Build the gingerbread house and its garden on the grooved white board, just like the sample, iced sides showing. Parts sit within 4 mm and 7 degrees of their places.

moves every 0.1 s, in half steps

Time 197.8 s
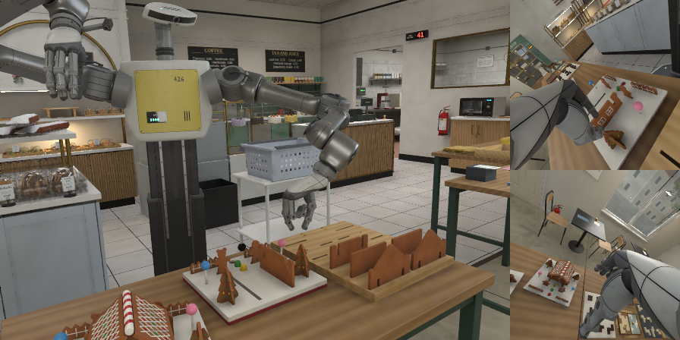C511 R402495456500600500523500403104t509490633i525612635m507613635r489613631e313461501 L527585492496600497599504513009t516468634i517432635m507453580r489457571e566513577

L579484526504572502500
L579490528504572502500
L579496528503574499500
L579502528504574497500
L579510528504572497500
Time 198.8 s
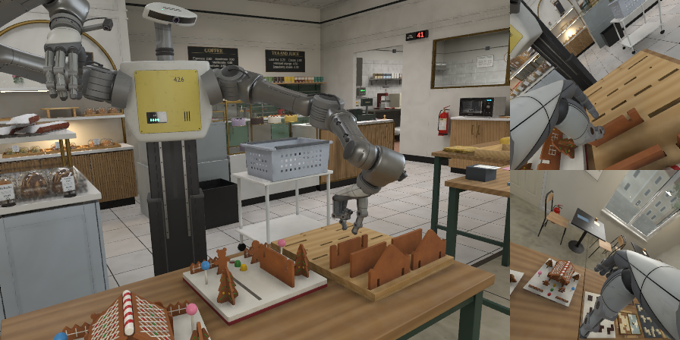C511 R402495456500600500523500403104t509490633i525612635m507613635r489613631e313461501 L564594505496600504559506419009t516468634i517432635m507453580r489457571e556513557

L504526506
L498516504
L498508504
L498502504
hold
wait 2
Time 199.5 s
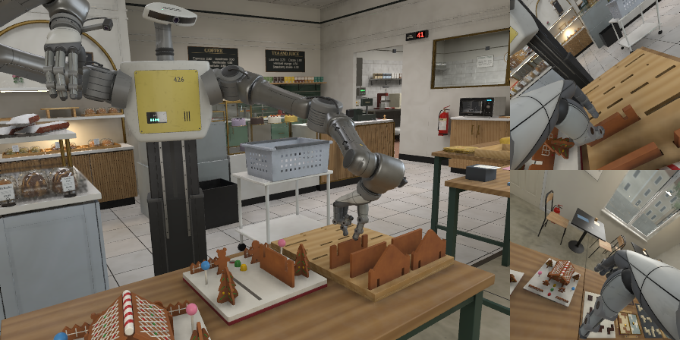C511 R402495456500600500523500403104t509490633i525612635m507613635r489613631e313461501 L564598505497600504558505419009t516468634i517432635m507453580r489457571e554515556

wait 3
L496506503500502500500
L496516503
L496524505
L496528505
L497528505
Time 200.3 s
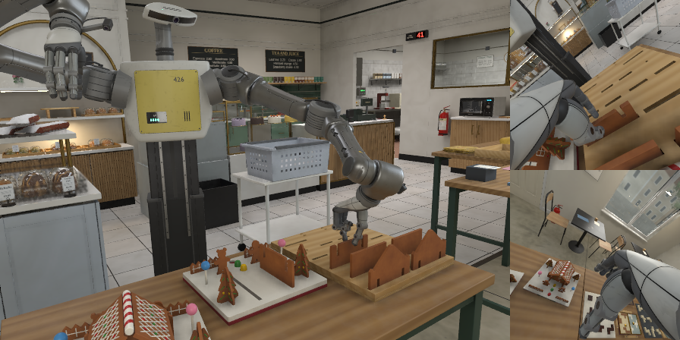C511 R402495456500600500523500403104t509490633i525612635m507613635r489613631e313461501 L564603505497600504558506419009t516468634i517432635m507453580r489457571e552518554

L496526503
L496518503
L498510504t500499500i500501500
Lt500496500i500505500
hold
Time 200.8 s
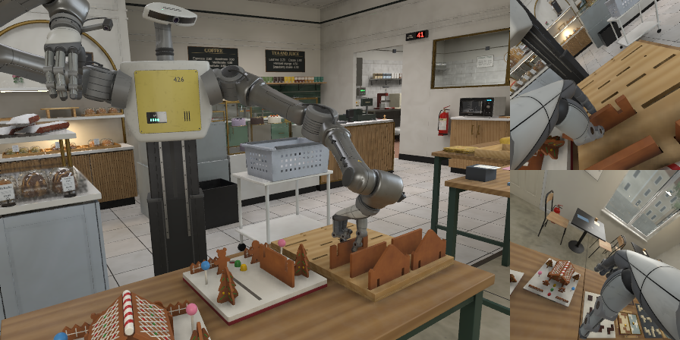C511 R402495456500600500523500403104t509490633i525612635m507613635r489613631e313461501 L564608505497600504558505419007t516466634i517433636m507453580r489457571e549521553

Lt501496500i501505500
Lt501497500i501505500
Lt501497500i501505500
Lt500497500i500505500
Lt500501500i500502500
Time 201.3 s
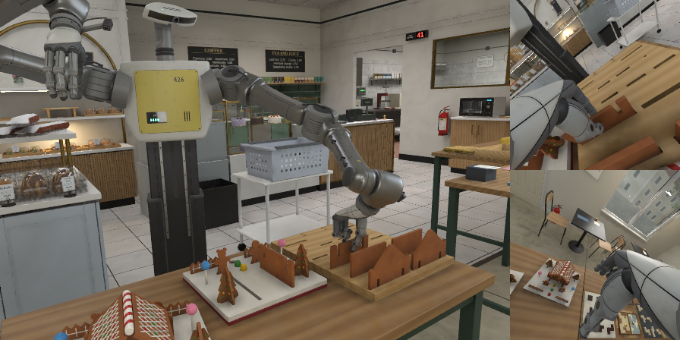C511 R402495456500600500523500403104t509490633i525612635m507613635r489613631e313461501 L564608505497600504558505419000t517462634i518440636m507453580r489457571e549521553

Lt500496499i501505498
Lt501491497i502510496m500500497r500500497
Lt501487496i502512495
Lt501487496m500500496r500500497
Lt501487496m500500497r500500497
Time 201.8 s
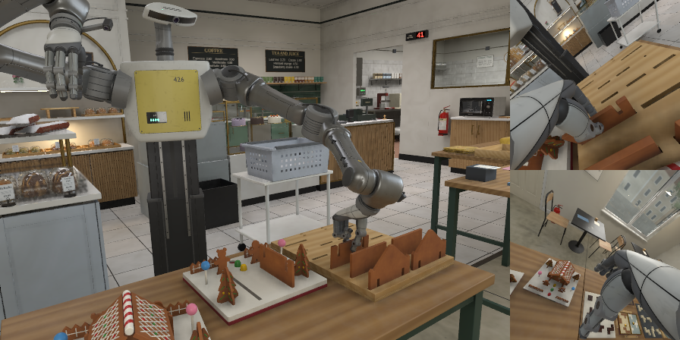C511 R402495456500600500523500403104t509490633i525612635m507613635r489613631e313461501 L564608505497600504558505419000t517461634i518442635m507453577r489457568e549521553

Lt501487496m500500497r500500497
Lt501488496m500500497r500500497
Lt501488496m500500497r500499497
Lt501488496m500500497r500499497
L496496503t501488496m500500497r500499497
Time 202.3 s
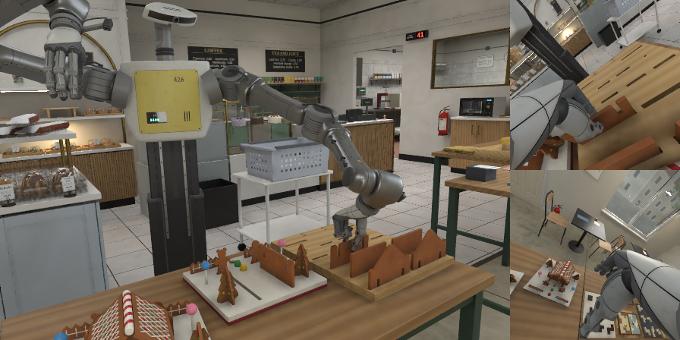C511 R402495456500600500523500403104t509490633i525612635m507613635r489613631e313461501 L564608505497600504558505419000t517461634i518442635m507453572r489456563e549521553

Lt501488496m500500497r500499498
Lt501488496m500499497r500499498
Lt501488496r500498499
Lt501488496
Lt501488496
L496490503t501488496
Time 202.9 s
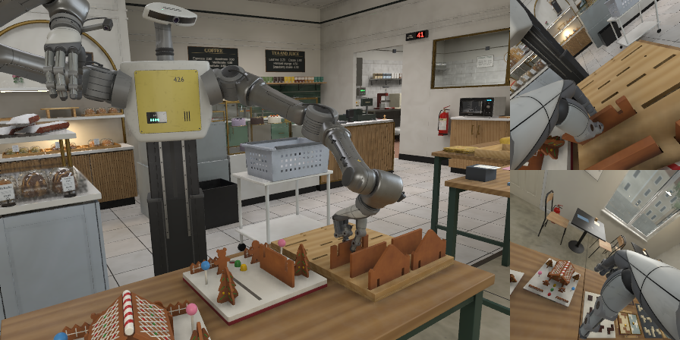C511 R402495456500600500523500403104t509490633i525612635m507613635r489613631e313461501 L564608505497600504558505419000t517461634i518442635m507451568r489453560e550521553

L496480505t501488496
L496466503t501488496
L496448503502500501500t501488496
L486428498502494501500t501488496
L468410489500482500500t501488496e527450517
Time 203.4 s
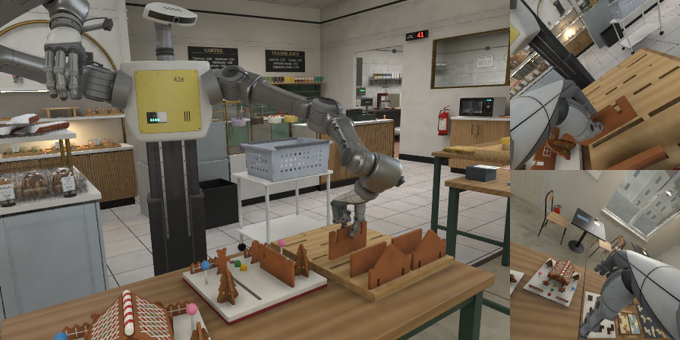C511 R402495456500600500523500403104t509490633i525612635m507613635r489613631e313461501 L562595505497600505560506420000t517461634i518442635m507451568r489453560e555516557

L443406480499468502500t501488496
L419416471498452504500t501488496
L402436463496440505500t501488496
L393452459496432505500t501488496
L386466456497430505500t501488496e511492519
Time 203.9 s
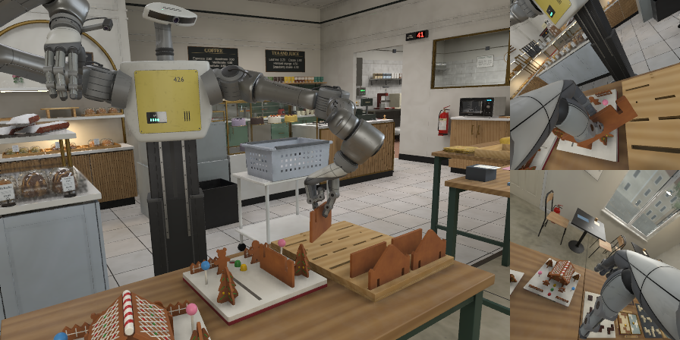C511 R402495456500600500523500403104t509490633i525612635m507613635r489613631e313461501 L539577495495600500591504458000t517461634i518442635m507451568r489453560e562507564

L384476455496430505500t501488496
L382488456496430503500t501488496
L382496456495430502500t501488496
L382508454495430502500t501488496e496514500
L384520455493430501500t501488496e491518491
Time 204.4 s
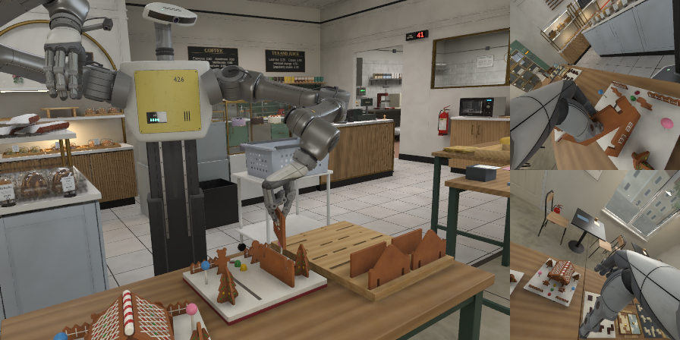C511 R402495456500600500523500403104t509490633i525612635m507613635r489613631e313461501 L509577482498600495598503520000t517461634i518442635m507451568r489453560e563507567

L390538457493436501500t501488496
L396558462492444503500t501488496
L416568472494458504500t501488496
L446570483495474502500t501488496
L473562492496486500500t501488496
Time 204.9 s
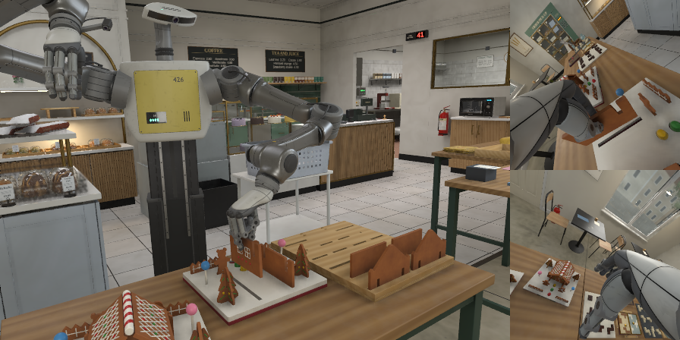C511 R402495456500600500523500403104t509490633i525612635m507613635r489613631e313461501 L489593473500600492583504555000t517461634i518442635m507451568r489453560e556521562

L489546499t501488496
L496530503497498501500t501488496
L498518504t501488496
L499510502t500488496
Lt500488496
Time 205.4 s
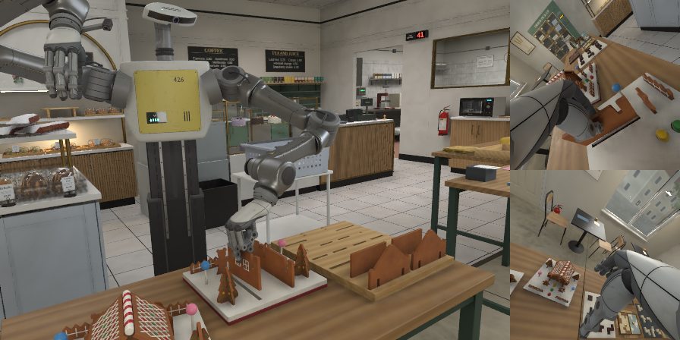C511 R402495456500600500523500403104t509490633i525612635m507613635r489613631e313461501 L488599473500600491582505557000t517461634i518442635m507451568r489453560e554527563

Lt500488496
Lt500488496
Lt500488496
Lt500488496
Lt500488496
Lt500488496
L502500501t500488496
Lt500488496
L499498502t500488496
Lt500488496
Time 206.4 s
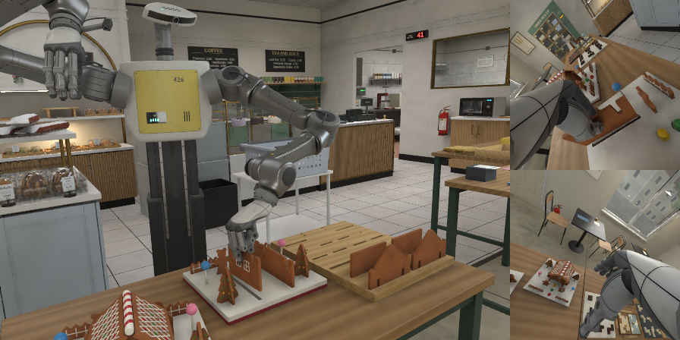C511 R402495456500600500523500403104t509490633i525612635m507613635r489613631e313461501 L488599473500600491582505557000t517461634i518442635m507451568r489453560e554527563

Lt500488496
Lt500488496
Lt500488496
Lt500488496
Lt500488496
Lt500488496
Lt500488496
Lt500488496
L496504503502500496500t500488496
L496510503501498494500t500488496
L497510501t500488496
L497508501t500488496
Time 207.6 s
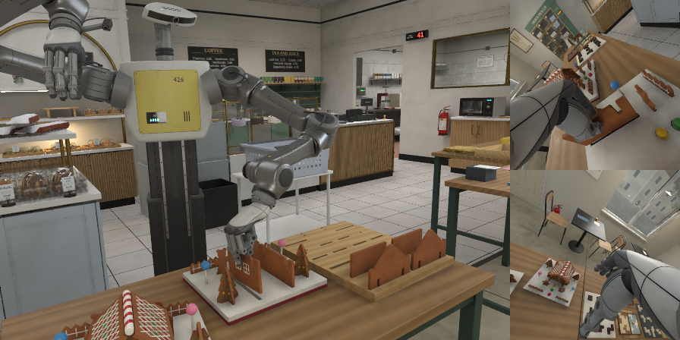C511 R402495456500600500523500403104t509490633i525612635m507613635r489613631e313461501 L488602473503600491582503557000t517461634i518442635m507451568r489453560e553528562

L499506502t500488496
L498508504t500488496
L498508504t500488496i502511496
L497506505t500488496
L497506505502500501500t500488496
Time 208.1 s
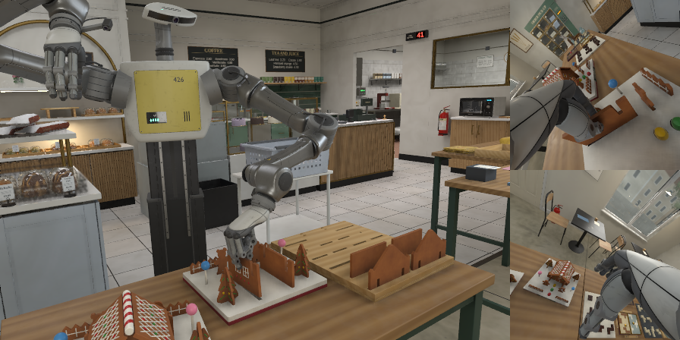C511 R402495456500600500523500403104t509490633i525612635m507613635r489613631e313461501 L487604473502600491582503557000t517460634i518442635m507451568r489453560e552529562

L498508504t500488496
L503508499504500502500t500488496
L503508499507500503500t500488496
L504506497507500503500t500488496
L502504496506502505500t500488496
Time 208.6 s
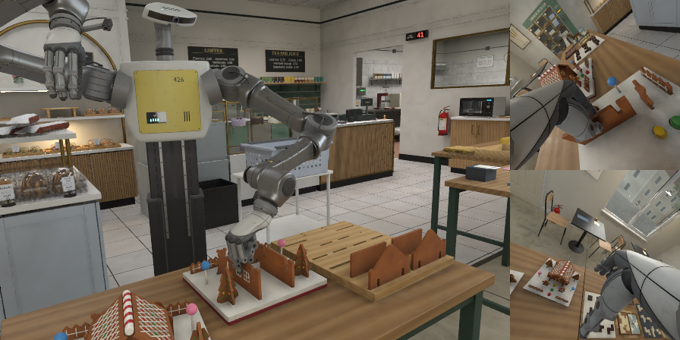C511 R402495456500600500523500403104t509490633i525612635m507613635r489613631e313461501 L488607473500600496582502557000t517460634i518442635m507451568r489453560e551529560

L501502498t500488496
Lt500488496
Lt500488496
Lt500488496
Lt500491497i501509497
Lt500497499i500503499
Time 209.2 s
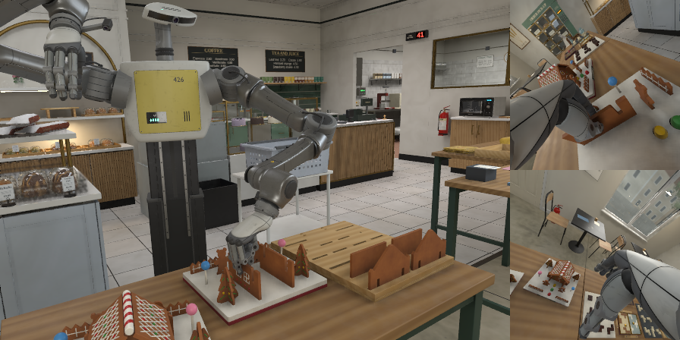C511 R402495456500600500523500403104t509490633i525612635m507613635r489613631e313461501 L488607472499600497582503557000t517461634i518441635m507451568r489453560e550528559

Lt500501500i500499500
hold
Lt500501500i500499500
Li500499500
Lt500503500i500497500
Lt499506500i499492500m500501503r500501503
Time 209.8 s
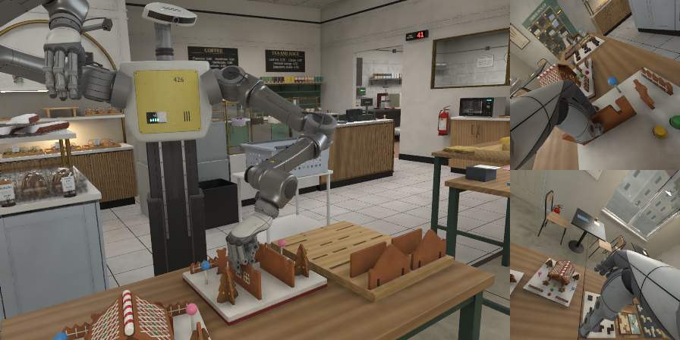C511 R402495456500600500523500403104t509490633i525612635m507613635r489613631e313461501 L488607472499600497582503557002t516463634i518439636m507451568r489453560e550528559

Lm500503505r500501506
Lt500503500m500501508r500501506
Lt500500501m500500505r500501506
L501488503t500499500m500500503r500502504
L501476503m499500502r500502504
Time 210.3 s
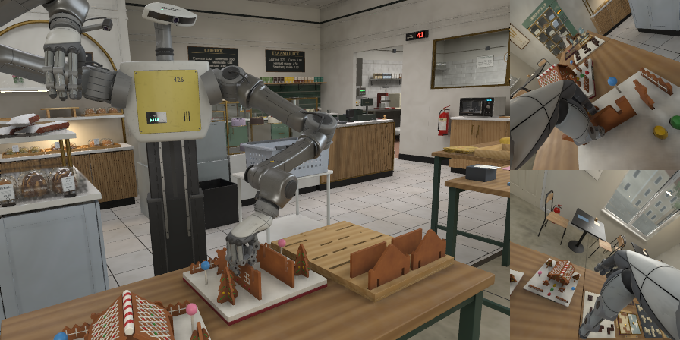C511 R402495456500600500523500403104t509490633i525612635m507613635r489613631e313461501 L488606473499600497582503557009t516468635i517431636m507453576r489456569e551528559

L499458502m499500502
L505444504500498500500m500500502
L534432512500496500500m500500503
L565430517500492500500
L593442524500482500500m500499502e547446546
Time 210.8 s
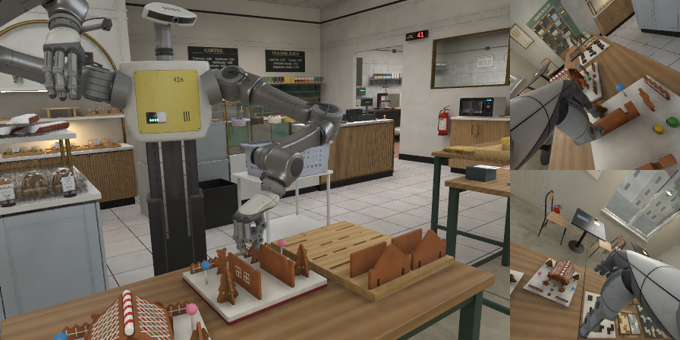C511 R402495456500600500523500403104t509490633i525612635m507613635r489613631e313461501 L495592474499600497580503559009t516467634i517431636m507454580r489457571e558519564

L611456528502472501500
L617468528501462503500
L617472528499454502500
L617478528500450500500
L618482526500450500500
